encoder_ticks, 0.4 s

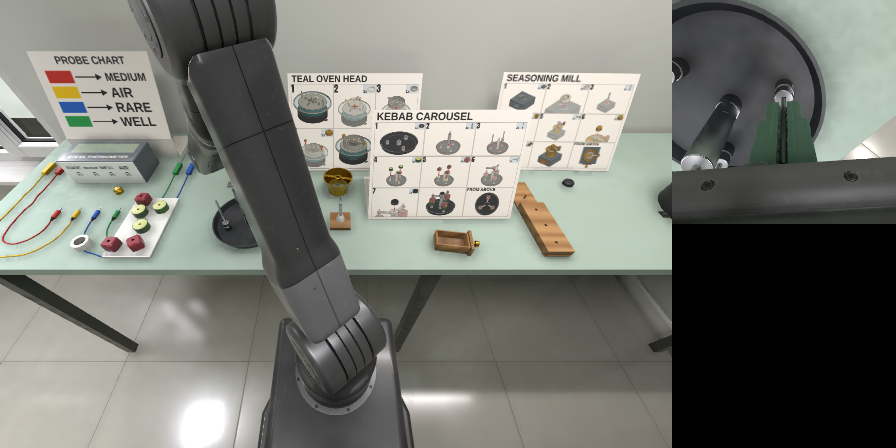R joints -38 32 102 0 46 83, 422 202 931, 0 0 -100, -71 -71 0, 5. Torso joints 469. Base. Head 0 50. Camera -92 1 1506, 64 0 -77, 0 -100 0
1613,2410,3211,2047,2572,2996,5,469,0,0,2048,2047,2617

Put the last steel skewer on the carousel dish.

1613,2410,3211,2048,2572,2995,23,469,0,0,2048,2047,2617
